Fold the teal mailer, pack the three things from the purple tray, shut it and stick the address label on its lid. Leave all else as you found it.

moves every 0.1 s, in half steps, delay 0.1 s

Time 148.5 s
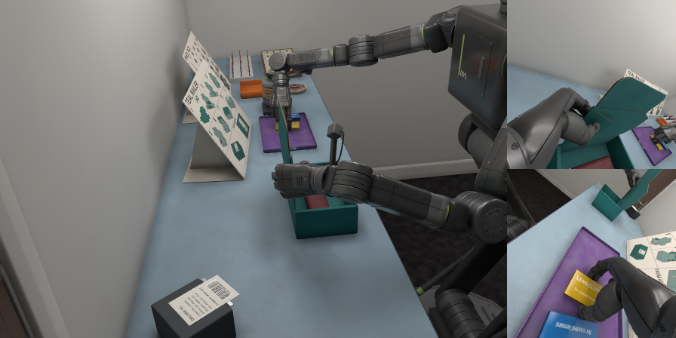C529 R517673644500600500493500400056t515509624i524580625m507581625r490540566l479539560e585611644 L510633488498537593600497504001t517464622i520448625m505448623r488448619l472446608e606649450

Rt500499500i500498500m500495500
Rt500504500m500499500
Rt500512499i499496499m500497499r500500498l500500498
Rt501519498i499492499m499495499r500500497
Rt501519498m499493499l501500497
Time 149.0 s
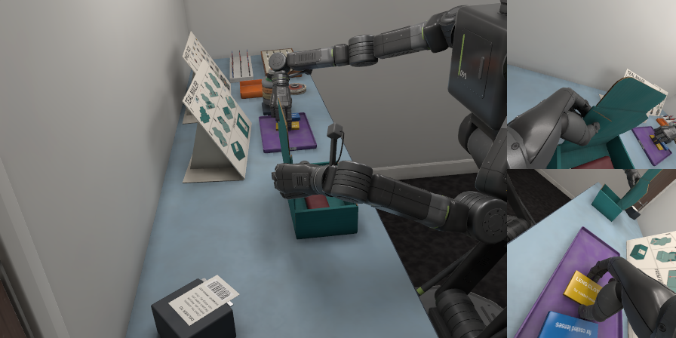C529 R517673644500600500493500400051t515511624i524577625m507578625r490540564l479539558e585611644 L510633488498537593600497504001t517464622i520448625m505448623r488448619l472446608e606649450

Rt501519498i499490499m500491498r500500497
Rr500500497l501501498
Rr500500497l500500498
Rr500500497l500500498 Lr501503499
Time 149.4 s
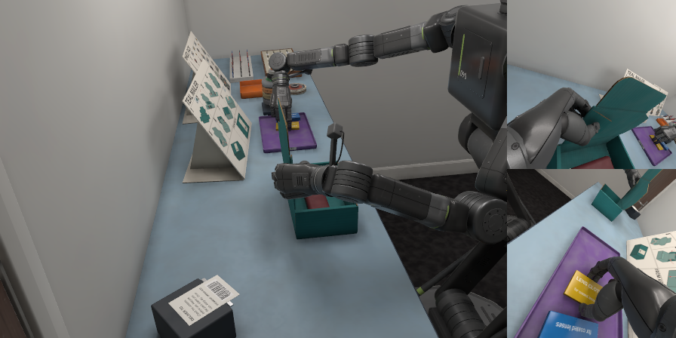C529 R517673644500600500493500400049t515513624i524577625m507577625r490540561l479540555e585611644 L510633488498537593600497504001t517464622i520448625m505448623r488448619l472446608e606649450

hold
Rr500501497l500501498
hold
hold
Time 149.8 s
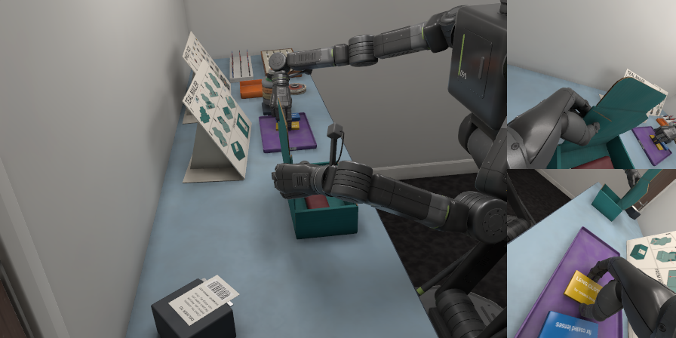C529 R517673644500600500493500400049t515513624i524577625m507577625r491541557l479541553e585611644 L510633488498537593600497504001t517464622i520448625m505448623r489447619l472446608e606649450

R502474496500502500500r499501499l500501498
R504448489500506500500
R506428469500514500500e547488554
R511426447500522500500m499491498r500502499
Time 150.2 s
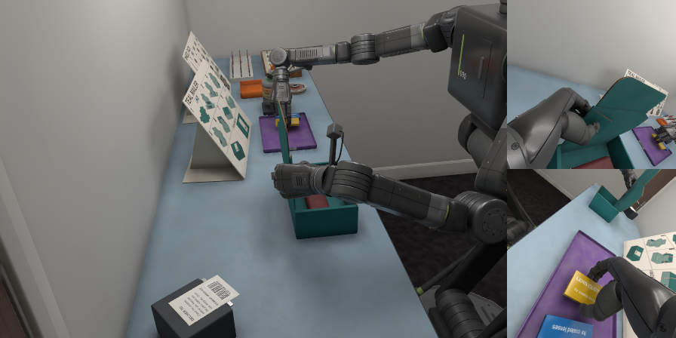C529 R517665642500600500489500401049t515513624i524577625m507577625r490542556l478541551e590610649 L510633488498537593600497504001t517464622i520448625m505448623r489448619l472446608e606649450

R516438422500530500500
R518456402500536500500
R521472387498540501500
R520478380498542501500
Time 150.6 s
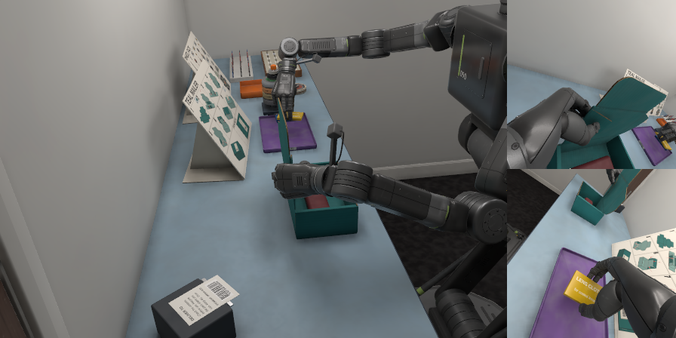C529 R520656624500600501467501406049t515513625i524577625m506577625r490543556l478542551e601610658 L510633488498537593600497504001t517464622i520448625m505448623r489447619l472446608e606649450

R520480380498542501500
R519482381497540500500
R519482381497540500500
R519484381497540500500e481502487
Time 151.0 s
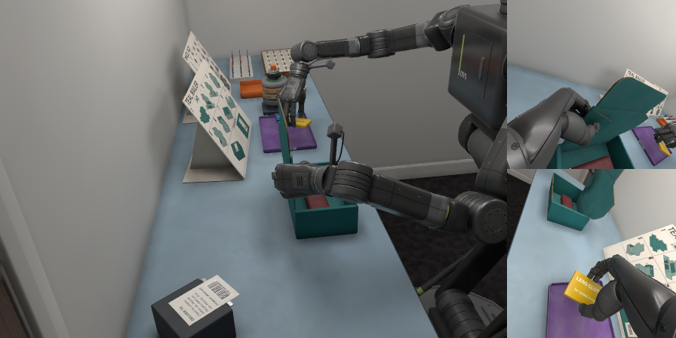C529 R524653601500600500442500418049t515513625i524577625m506577625r490543556l478542551e603611659 L510633488498537593600497504001t517464622i520448625m505448623r489447619l472446608e606649450

R519482381500540500500
R520482383500540500500
R517484382500542500500
R516486384498542501500 L503510503
